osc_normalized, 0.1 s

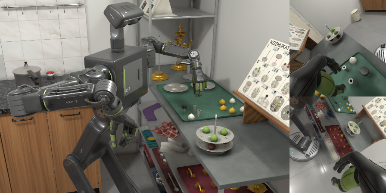R 276 -378 224, -7 -22 -97, 26 94 -23, 18, tips 15 31 124, 23 63 126, 6 63 125, -10 40 66, -21 39 60. L 232 457 119, 3 -4 -100, -65 76 -5, 36, tips 15 -21 125, 24 -72 125, 6 -72 125, -10 -40 66, -21 -39 60. Base. Camera 865 -1184 800, -48 80 -37, 86 51 -1

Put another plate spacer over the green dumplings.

[0.000, 0.000, 0.000, 0.000, 0.000, 0.000, 0.64, 0.000, 0.000, 0.000, 0.000, 0.000, 0.000, 0.000, 0.000, 0.000, 0.000, 0.000, 0.000, 0.000, 0.000, 0.000, -0.016, -0.007, -0.045, -0.002, 0.000, 0.015, 0.25, 0.000, 0.000, 0.000, 0.000, 0.000, 0.000, 0.000, 0.000, 0.000, 0.000, 0.000, 0.000, 0.000, 0.000, 0.000, 0.000, 0.000, 0.000]
